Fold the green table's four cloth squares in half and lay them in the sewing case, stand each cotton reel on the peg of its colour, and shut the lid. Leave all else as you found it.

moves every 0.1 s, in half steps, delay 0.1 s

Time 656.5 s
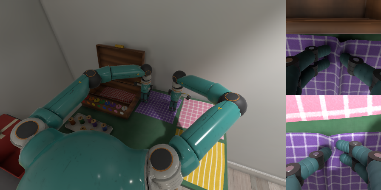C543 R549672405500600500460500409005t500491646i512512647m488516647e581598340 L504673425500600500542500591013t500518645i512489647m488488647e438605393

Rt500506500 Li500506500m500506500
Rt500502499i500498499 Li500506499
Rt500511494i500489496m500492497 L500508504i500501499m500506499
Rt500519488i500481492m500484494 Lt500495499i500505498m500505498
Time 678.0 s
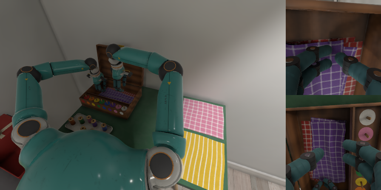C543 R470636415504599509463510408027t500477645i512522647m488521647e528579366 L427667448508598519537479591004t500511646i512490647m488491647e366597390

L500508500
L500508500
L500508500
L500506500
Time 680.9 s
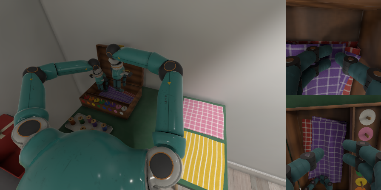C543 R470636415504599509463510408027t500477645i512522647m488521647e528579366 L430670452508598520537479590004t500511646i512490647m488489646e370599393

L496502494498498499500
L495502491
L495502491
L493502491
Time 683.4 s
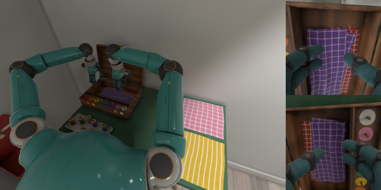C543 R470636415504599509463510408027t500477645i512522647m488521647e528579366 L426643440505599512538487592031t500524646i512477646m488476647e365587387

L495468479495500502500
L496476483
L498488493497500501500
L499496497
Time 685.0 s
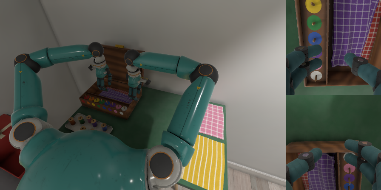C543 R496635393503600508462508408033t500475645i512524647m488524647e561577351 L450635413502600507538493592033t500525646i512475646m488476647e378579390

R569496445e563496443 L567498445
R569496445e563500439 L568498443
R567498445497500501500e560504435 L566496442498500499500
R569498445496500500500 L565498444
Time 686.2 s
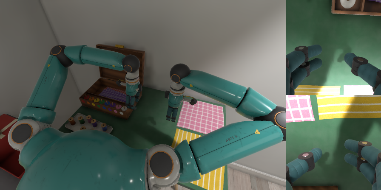C543 R538634358501600503463504407033t500475645i512524647m488524647e591584306 L491634377501600503538497593033t500525646i512475646m488476647e418572389

R568508447 L569508445
R569508445 L569508445
R569508445498500499500 L568508447498500499500
R568508447e494534412 L568508447
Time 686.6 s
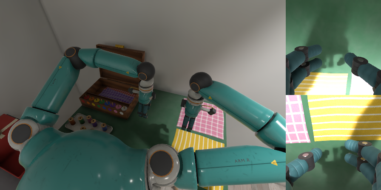C543 R552636346501600503462503407033t500475645i512524647m488524647e594590284 L506636365501600503538497593033t500525646i512475646m488476647e434572384

R568508447498500499500 L568508447
R568508447 L569510445500500500500
R568508447498500499500 L567510445
R568508447 L567508445498500499500
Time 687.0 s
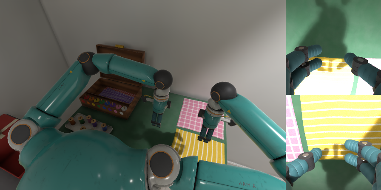C543 R567637334500600502463502407033t500475645i512524647m488524647e591597265 L521637354500600502538498593033t500525646i512475646m488476647e450574375

R568508447497500501500 L568508447
R565508448e465498437 L565508450498500499500
R554506457e466486450 L553508458
R538504470e476490467 L538506470500500500500
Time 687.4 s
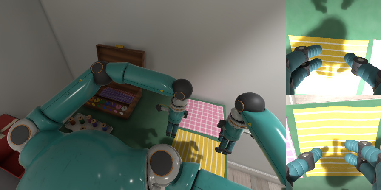C543 R581639322499600500463500407033t500475645i512524647m488524647e584600250 L535639342500600500537500593033t500525646i512475646m488476647e464578363

R520502486 L519502484
hold
hold
hold
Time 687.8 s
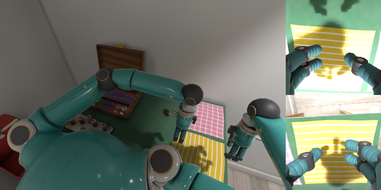C543 R587640318500600500463500407033t500475645i512524647m488524647e581598245 L540640337500600501537500593033t500525646i512475646m488476647e469580357

R498510499 L502510501
R498520499500502500500 L503520499
R499534497 L503534499500502500500
R501542498500502500500 L503542499
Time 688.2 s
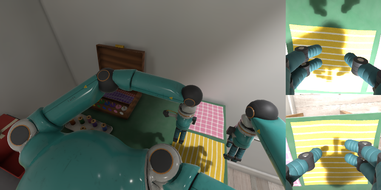C543 R587643318500600500462500408033t500475645i512524647m488524647e580598245 L541643337500600500538500593033t500525646i512475646m488476647e469582357

R499546497e496506494 L503548499498502499500
R499546497500502500500e497506497 L503546499498502499500
R498546499501502498500e497504497 L504546500500502500500
R499548497501502498500e496502494 L504546500500502500500
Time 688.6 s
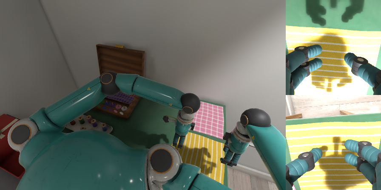C543 R586653317500600500461500408033t500475645i512524647m488524647e579599243 L541653337500600500539500592033t500525646i512475646m488476647e471587358

R499546497500502500500e498502495 L503546499500502500500
R499546497500502500500 L503548499500504500500
R500546500500502500500 L503546499
R500544500 L502544501
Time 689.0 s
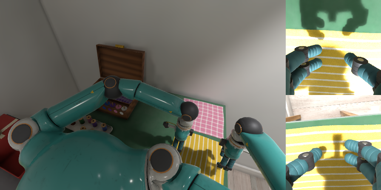C543 R586662317500600500460500409033t500475645i512524647m488524647e579599243 L542662337500600500541500591033t500525646i512475646m488476647e472591359

R500536500 L500536500
R500526500e503504503 L500526500
R500514500e502506501 L500514500
R500504500
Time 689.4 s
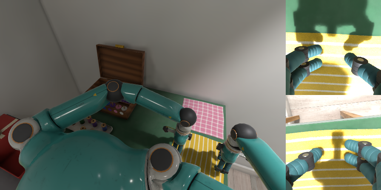C543 R586670317500600500459500409033t500475645i512524647m488524647e580599244 L542669337500600500541500591033t500525646i512475646m488476647e473595359

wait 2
L500500500
R500502500 L500502500
R500504500 L500506500
R500506500 L500508500
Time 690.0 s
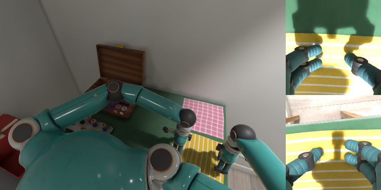C543 R586670317500600500459500409033t500475645i512524647m488524647e580599244 L542670337500600500541500591033t500525646i512475646m488476647e473596359

R500506500 L500506500
R500506500 L500506500
R500504500 L500506500
R500504500 L500506500
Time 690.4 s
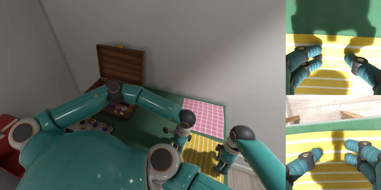C543 R586672317500600500459500409033t500475645i512524647m488524647e580599244 L542672337500600500541500591033t500525646i512475646m488476647e473597359

R500504500 L500506500
R500506500 L500506500
hold
hold
L500506500
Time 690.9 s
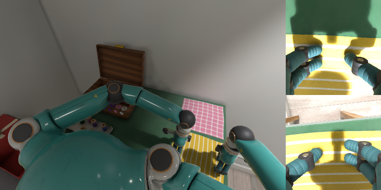C543 R586672317500600500459500409032t500475645i512524646m488524646e580599244 L542672337500600499541500591033t500525646i512476646m488476646e473597359

Lt500501500
Li500500501
hold
Ri500501501m500501501
Rt500504500i500496500m500496500 Lt500495499i500505500m500504500
Lt500495500
R502506501t500504500i500495500m500495500 Lt500495500m500504500
Rt500504500 Lt500495500i500505500m500504500
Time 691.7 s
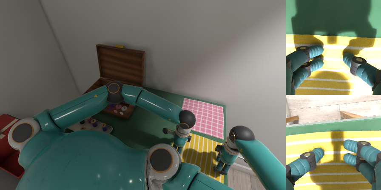C543 R586672316500600499459499409027t500478645i512522646m488522646e580599244 L542672336500600499541501591027t500522645i512478646m488478646e473597359

Rt500504500i500495500m500496500 Lt500495500i500505500m500504500
Rt500504500m500495500 Lt500495500m500505500
R503504503t500504500i500495500 Lt500495500i500505500
Rt500505500i500495500m500495500 Lt500495500i500505500m500505500
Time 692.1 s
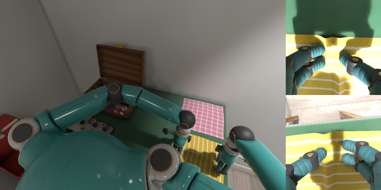C543 R586672316500600499459499409021t500482645i512520647m488520647e580599244 L542672336500600499541501591019t500517646i512480647m488481647e473597359

Ri500495500m500495500 Lt500495500i500505500m500505500
Rt500505500i500495500m500495500 Lt500495500i500501500m500505500
Rt500505500i500495500m500495500 Lt500494500i500499500m500505500
Rt500505500i500495500m500495500 L501506503t500494500i500499500m500505500
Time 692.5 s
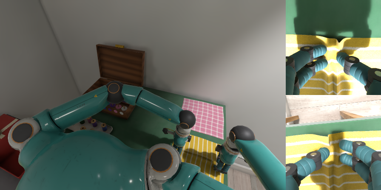C543 R586672317500600500459500409012t500487646i512516647m488516647e580599244 L542672337500600499541500591012t500512646i512482647m488485647e473597359

R502506501t500505500i500494500m500494500 Lt500493499m500506500
Rt500506500i500494500m500494500 L500506500t500493499m500506500
R500506500t500501500i500494500m500494500 Lt500493499m500506500
R500504500i500494500m500494500 Lt500494500m500506500
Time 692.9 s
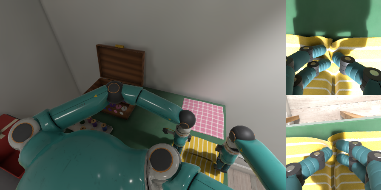C543 R586672317500600500459500409003t500491646i512511647m488511647e580599244 L542672337500600500541500591003t500505646i512482647m488490647e473597359

Rt500499499i500494499m500494499 Lt500495497i500504499m500504498
Ri500493499m500494499 Lt500485491i500513496m500513494
Rm500494499 Lt500476484i500521492m500521489
Ri500494500 Lt500475484i500520492m500523489
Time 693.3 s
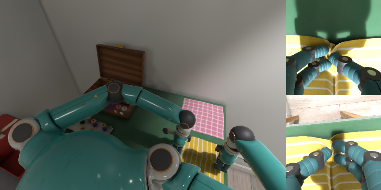C543 R586672316500600500459500409000t500489646i512506647m488506647e580599244 L542672337500600499541500591000t500501644i512490644m488490647e473597359

Ri500494500m500494500 Li500514494
R503506503t500505498i500496498m500496498 L501506503
Rt500516493i500488494m500488494
R503506503t500525486i500481489m500481489
R502504501t500527484i500478488m500479488
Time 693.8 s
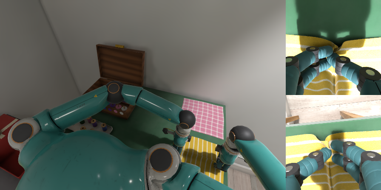C543 R586672317500600500459500409000t500489645i512504647m488504647e580599244 L542672337500600499541500591000t500499643i512491644m488490647e473597359

hold
hold
R502506501
hold
hold
hold
R502504501
hold
R502506501
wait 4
R502498501 L499500502
R502490501 L499490502
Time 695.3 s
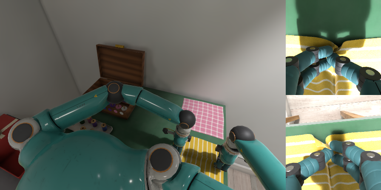C543 R586672317500600500459500409000t500491644i512503646m488504646e580599244 L542672337500600499541500591000t500499643i512491644m488490647e473597359

R502478501 L499478502
R500468500t500524486 L500470500t500484489m500521489
R500466500 L500466500t500484489m500519490
R500466500e498504495 L500466500
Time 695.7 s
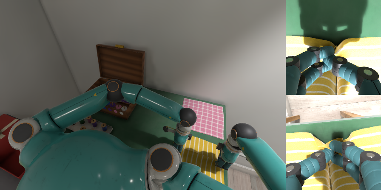C543 R586668317500600500459500409000t500493644i512502646m488504646e579598244 L542668337500600500541500591000t500494641i512493643m488495645e472595359

R502466501e499506497 L500464500i500512494
R502466501e500502500 L498466499502500501500
R500466500 L498466499
R500466500 L500466500
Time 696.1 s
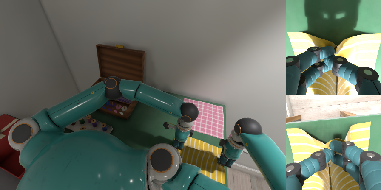C543 R586660317500600500459500409000t500493644i512502646m488504646e579599243 L542661337500600500541500591000t500494641i512493643m488496645e472591358

R500466500 L500466500
R502466501 L499466502
R501466503e504502506 L499466502500498500500
R499466504e506504507 L497466501
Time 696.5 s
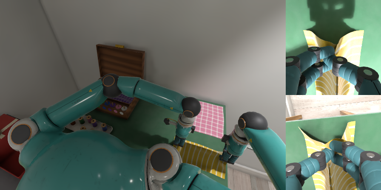C543 R586652317500600500459500409000t500493644i512502646m488504646e579598243 L542652337500600501541499591000t500494641i512493643m488496645e471586357

R499466504 L497466501
R500466504500498500500 L497466503500498500500
R500468506 L497468503
R497468507498498499500 L497468503500498500500
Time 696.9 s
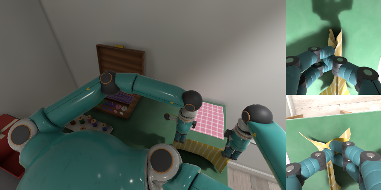C543 R586645318500600500460500409000t500493644i512502646m488504646e580598244 L542646337500600501540499592000t500494641i512493643m488496645e470583357

R494470510 L493470508
R490474515500498500500 L488472515502498501500
R486476518503498499500 L485474518
R486474518e514500520 L485472518
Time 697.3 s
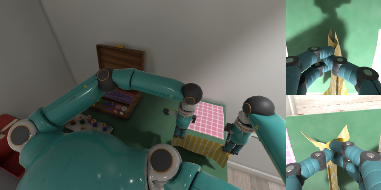C543 R585639320500600500461500408000t500493644i512502646m488504646e582596248 L540639339500600501539499592000t500494641i512493643m488496645e468580358

R486474518e516500526 L483474515500498500500
R486476518 L485476516
R490482515502498501500 L489480513
R494488510 L492484510502500501500
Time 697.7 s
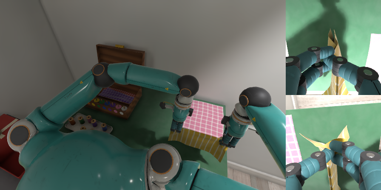C543 R582633324501600501461501408000t500493644i512502646m488504646e585596253 L537633343500600501538499593000t500494641i512493643m488496645e465576360

R496492505
hold
hold
hold
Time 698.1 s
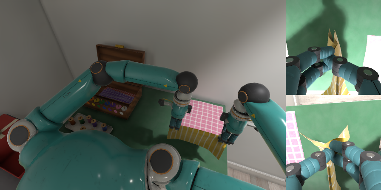C543 R581631326501600502462502407000t500493644i512502646m488504646e586595254 L536631344500600502538498593000t500494641i512493643m488496645e464575361

hold
hold
hold
hold
